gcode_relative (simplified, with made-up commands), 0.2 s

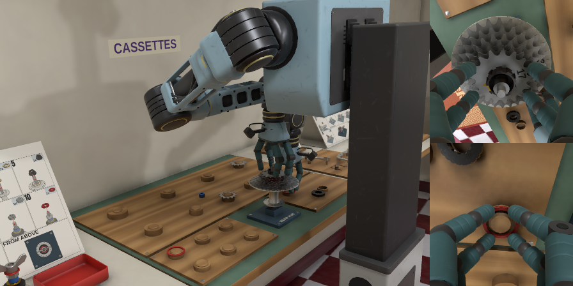R 283 -208 26, 0 0 -100, -10 99 0, 13, tips 19 -14 131, 19 15 131, -19 15 131, -19 -15 131. L 233 -59 138, 0 0 -100, 94 -34 0, 53, tips 19 35 131, 19 -34 131, -19 -34 131, -19 34 131. Base. Camera -427 887 530, 66 -71 -27, -74 -67 -4

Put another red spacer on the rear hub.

T1 G91 G1 X0.0 Y0.0 Z0.0 A0.0 B0.0 C0.0 S0.0
T2 G91 G1 X0.8 Y0.2 Z2.3 A0.0 B0.0 C0.0 S56.4
